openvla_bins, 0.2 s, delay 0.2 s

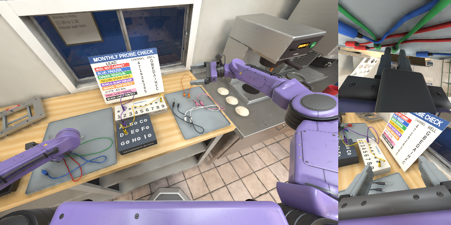R 129 -207 634, -94 3 33, 9 -94 34, 94. L -566 214 555, -75 50 43, 16 77 -62, 18. Base. Head 0 52. Camera 596, 0 -62 -78

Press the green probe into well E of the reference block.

128 128 128 128 128 128 255 128 128 128 128 127 128 48 128 128 128 128 128
